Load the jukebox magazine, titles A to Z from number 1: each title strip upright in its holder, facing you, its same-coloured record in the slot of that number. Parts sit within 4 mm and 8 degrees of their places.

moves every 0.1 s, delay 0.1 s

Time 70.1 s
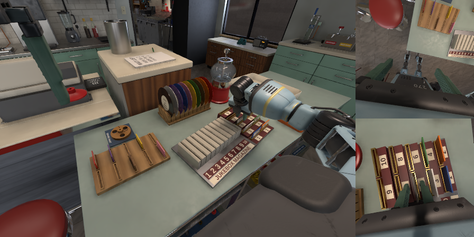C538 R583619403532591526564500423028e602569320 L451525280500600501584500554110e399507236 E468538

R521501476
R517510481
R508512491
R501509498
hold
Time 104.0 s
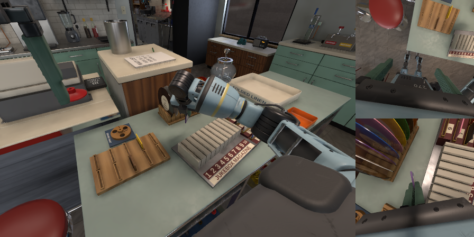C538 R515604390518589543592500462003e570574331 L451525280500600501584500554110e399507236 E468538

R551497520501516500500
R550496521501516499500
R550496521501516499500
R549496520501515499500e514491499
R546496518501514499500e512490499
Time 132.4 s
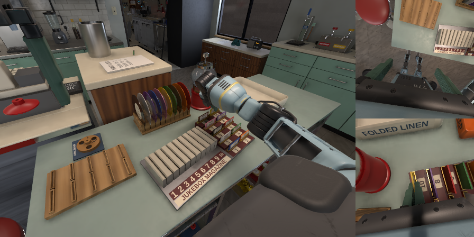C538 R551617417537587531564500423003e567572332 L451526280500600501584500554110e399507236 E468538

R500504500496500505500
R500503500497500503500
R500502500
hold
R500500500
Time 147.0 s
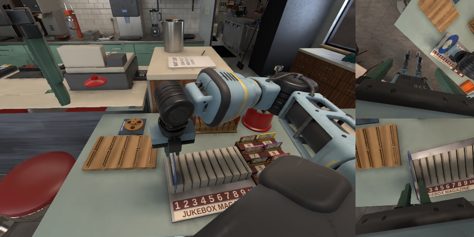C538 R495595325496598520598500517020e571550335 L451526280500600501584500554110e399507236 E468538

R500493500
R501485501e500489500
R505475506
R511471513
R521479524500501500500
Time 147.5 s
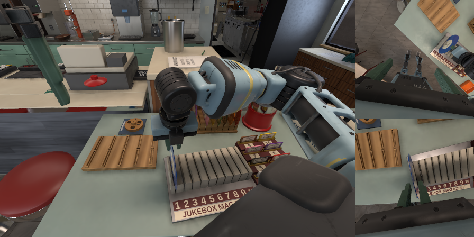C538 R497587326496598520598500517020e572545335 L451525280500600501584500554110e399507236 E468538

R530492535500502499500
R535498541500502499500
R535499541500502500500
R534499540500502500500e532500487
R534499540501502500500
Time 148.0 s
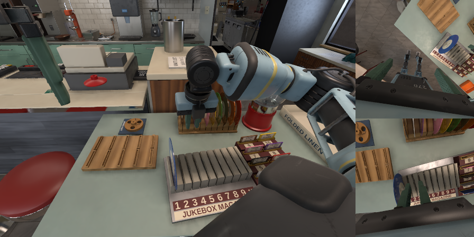C538 R513583346497598520599500514020e588545330 L451525280500600501584500554110e399507236 E468538

R534499540501502500500
R535500540500502500500
R534498541500502500500
R534498540500502500500
R534499540501502500500
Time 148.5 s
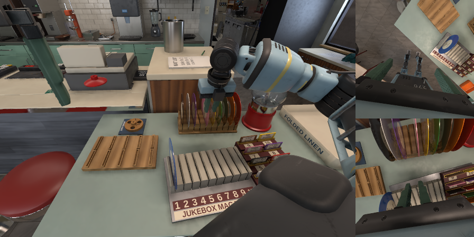C538 R530583366497598520599500511020e600546324 L451526280500600501584500554110e399507236 E468538

R535499541501502500500e505498497
R535499540500502499500e503497498
R534498540501502500500e499498501
R533499540501502500500e495499503
R533499540501502500500e492498505
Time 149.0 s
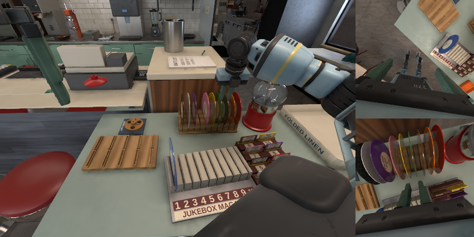C538 R551582390498598520600500507020e603545323 L451525280500600501584500554110e399507236 E468538

R531503538
R528508533500502499500
R518509522
R508511511
R502507504
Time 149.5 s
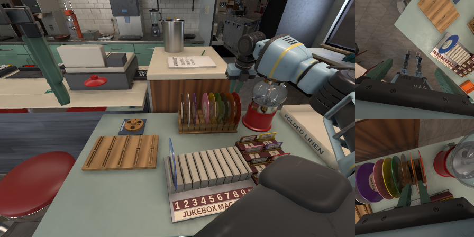C538 R565585406499598520600500504020e598546326 L451525280500600501584500554110e399507236 E468538

R500502501
hold
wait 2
R500504500
R500509500
R500515500
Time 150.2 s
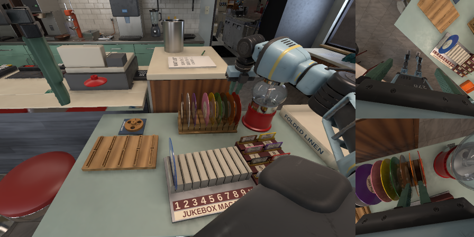C538 R565587407499598521600500504020e597546326 L451525280500600501584500554110e399507236 E468538

R500517500
R499515500
R499511500
R500506500
hold
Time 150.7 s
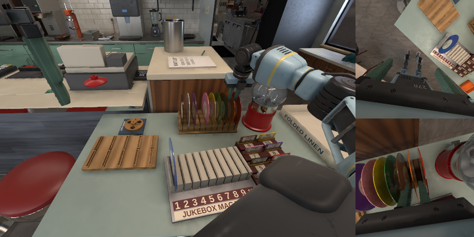C538 R565594407499598521600500504020e598549326 L451525280500600501584500554110e399507236 E468538

hold
R500500500500500500480
hold
hold
hold
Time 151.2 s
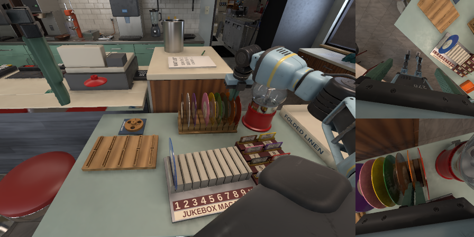C538 R565595407499598521600500504002e598549326 L451525280500600501584500554110e399507236 E468538

hold
hold
R500492500
R500483500
R500471500
R500461498
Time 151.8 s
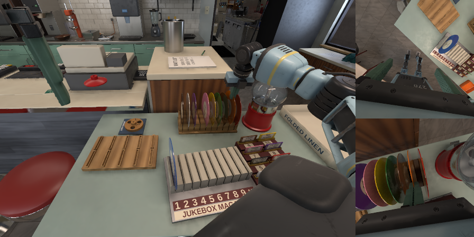C538 R565592406499598521600500504001e598548326 L451525280500600501584500554110e399507236 E468538

R501455492e500483500
R501455485e507483494
R501456475
R501458468
R499460464
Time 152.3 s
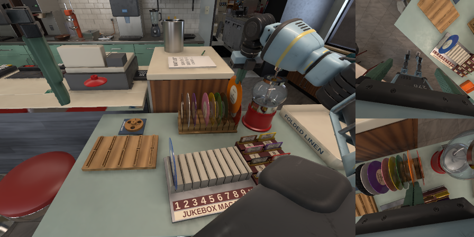C538 R566569400499598521600500504001e600541324 L451525280500600501584500554110e399507236 E468538

R496463461
R489470458
R481479456500499500500
R472491457500498500500
R466502459499498500500e503499498
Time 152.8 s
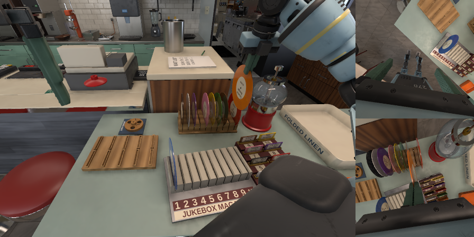C538 R561551378499598522600500505001e607538319 L451525280500600501584500554110e399507236 E468538

R462511462499498500500
R460516465499497501500
R459520466499497501500
R459520467499497500500
R459520467499497500500
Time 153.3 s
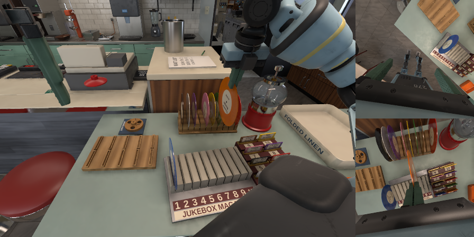C538 R542557358498598522600500509001e606539320 L451526280500600501584500554110e399507236 E468538

R460519467e483498511
R461519467499498501500e478497512
R461518468500497500500e475499514
R461519468500497500500e471501515
R462520468e468500514
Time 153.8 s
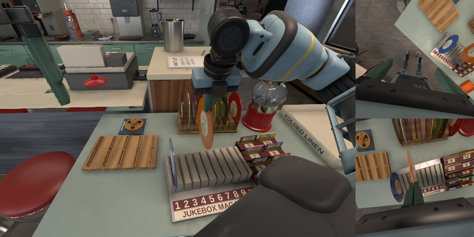C538 R522566342498598521599500513001e594538327 L451525280500600501584500554110e399507236 E468538

R465521471499498500500
R470522475499497501500
R481520483
R491515492
R497508497500500500500
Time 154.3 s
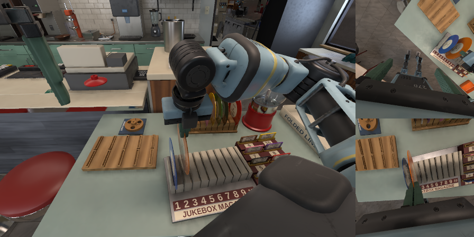C538 R503578327496598520598500517001e579540333 L451525280500600501584500554110e400507236 E468538

hold
hold
hold
hold
R501504501
R501508501
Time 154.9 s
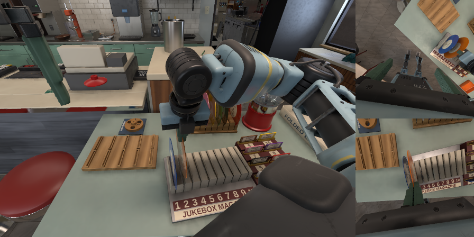C538 R502580326496598520598500517001e578541333 L451525280500600501584500554110e399507236 E468538

R501511500
R500512500
R500515500
R501519500
R501520500
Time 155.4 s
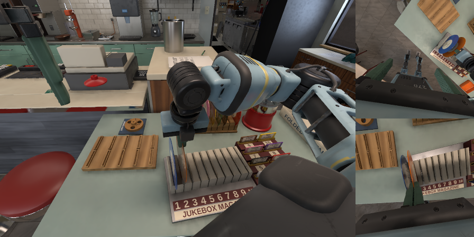C538 R503587326496598520598500517001e579544333 L451525280500600501584500554110e399507236 E468538

R500519500
R500514500
R500509500
hold
hold
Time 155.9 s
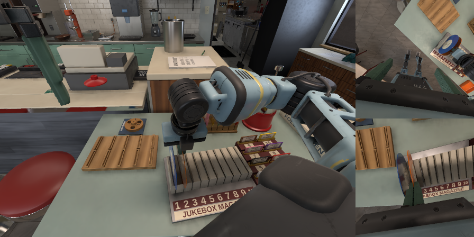C538 R502595326496598520598500517001e579548333 L451525280500600501584500554110e399507236 E468538

hold
R500501500500500500519
hold
hold
hold
hold
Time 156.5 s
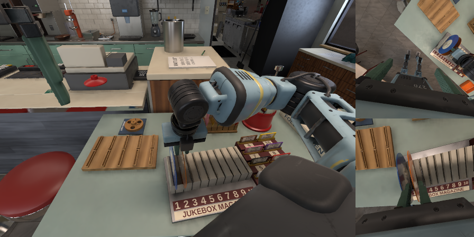C538 R502595326496598520598500517020e579548333 L451525280500600501584500554110e399507236 E468538

hold
R500492500e500492500
R501483502
R501474510
R503471521500501500500
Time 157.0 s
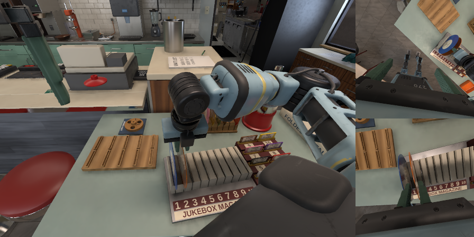C538 R503592326496598521598500517020e579546333 L451525280500600501584500554110e399507236 E468538

R505480537500502500500
R506492550500503500500
R507498556500503500500
R507498556500502500500
R507498556501502500500e498497500
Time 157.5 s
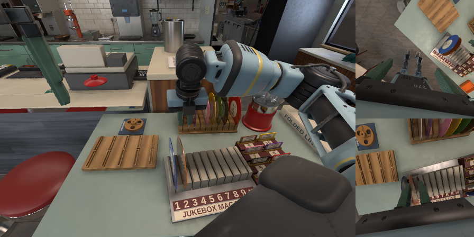C538 R506583350497598520599500513020e583544332 L451525280500600501584500554110e399507236 E468538

R507498556501503500500
R507497556501503500500
R507499556501503499500
R506498556501503500500
R506499556501503500500
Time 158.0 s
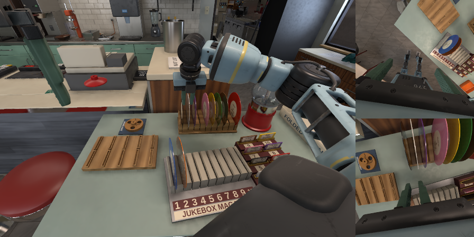C538 R510582381499598520600500508020e578543333 L451526280500600501584500554110e399507236 E468538

R506502553501502500500
R505505547501502500500
R503509533
R501512517501501500500
R500508507
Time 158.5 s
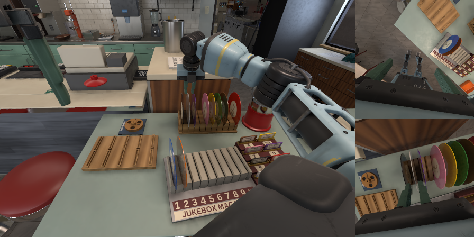C538 R513584403499598520600500504020e564544336 L451526280500600501584500554110e399507236 E468538

R500503502
hold
hold
hold
R500504500e502498500
R500509500
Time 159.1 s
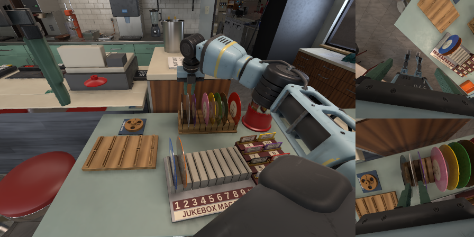C538 R513586405499598521600500504020e563545336 L451526280500600501584500554110e399507236 E468538

R500515500
R500518500
R500517500
R500512500
R500506500
